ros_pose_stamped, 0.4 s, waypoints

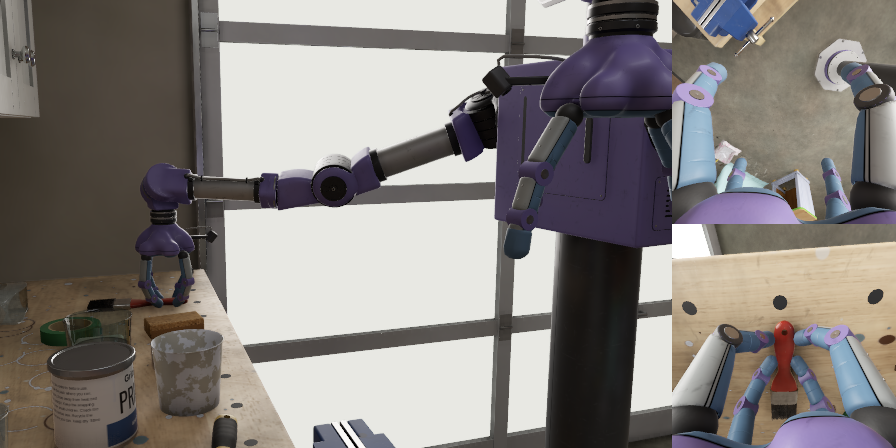R 672 -654 17, 0 0 -100, 83 56 0, 38, tips 0 -31 178, 32 0 178, 1 27 178, -26 -1 178. L 444 406 319, 0 0 -100, 0 -100 0, 195, tips 0 110 179, 110 0 179, 0 -110 179, -110 0 179. Camera 936 834 420, -42 -89 -15, -90 43 0
right_pose: {position: {x: 0.6722, y: -0.6541, z: 0.0171}, orientation: {x: 0.470, y: 0.882, z: -0.002, w: 0.001}}
right_gripper: {position: 0.0383}
right_thumb: {thumb_x: 0.0000, thumb_y: -0.0307, thumb_z: 0.1779}
right_index: {index_x: 0.0319, index_y: 0.0004, index_z: 0.1778}
right_middle: {middle_x: 0.0008, middle_y: 0.0273, middle_z: 0.1778}
right_ring: {ring_x: -0.0262, ring_y: -0.0006, ring_z: 0.1779}
left_pose: {position: {x: 0.4438, y: 0.4058, z: 0.3194}, orientation: {x: 1.000, y: 0.000, z: 0.000, w: 0.000}}
left_gripper: {position: 0.1954}
left_thumb: {thumb_x: 0.0000, thumb_y: 0.1098, thumb_z: 0.1788}
left_index: {index_x: 0.1099, index_y: 0.0000, index_z: 0.1788}
left_middle: {middle_x: 0.0000, middle_y: -0.1099, middle_z: 0.1788}
left_ring: {ring_x: -0.1099, ring_y: 0.0000, ring_z: 0.1788}

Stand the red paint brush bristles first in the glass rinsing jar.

right_pose: {position: {x: 0.6716, y: -0.6538, z: 0.0210}, orientation: {x: 0.470, y: 0.883, z: -0.002, w: 0.000}}
right_gripper: {position: 0.0227}
right_thumb: {thumb_x: 0.0000, thumb_y: -0.0177, thumb_z: 0.1720}
right_index: {index_x: 0.0127, index_y: -0.0013, index_z: 0.1688}
right_middle: {middle_x: -0.0003, middle_y: 0.0087, middle_z: 0.1680}
right_ring: {ring_x: -0.0086, ring_y: 0.0006, ring_z: 0.1682}
left_pose: {position: {x: 0.4440, y: 0.4056, z: 0.3193}, orientation: {x: 1.000, y: 0.000, z: 0.000, w: 0.000}}
